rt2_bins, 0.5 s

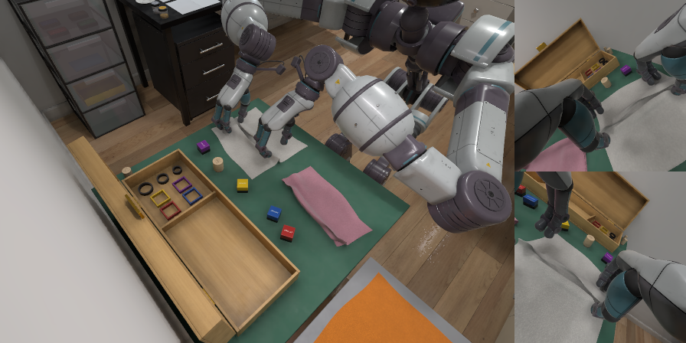R 687 -242 21, 1 -2 -100, 100 5 1, 39, tips 21 28 154, 30 87 155, 6 88 155. L 684 -59 61, 1 2 -100, -99 13 -1, 46, tips 21 -25 153, 30 -91 155, 6 -91 154. Base. Camera 1132 333 675, -43 -45 -78, -74 68 2

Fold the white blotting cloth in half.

0 129 128 128 128 128 128 134 129 119 127 128 135 128 128 136 128 128 128 128 128 128 128 157 128 128 128 128 128 128 128 128 128 128 128 128
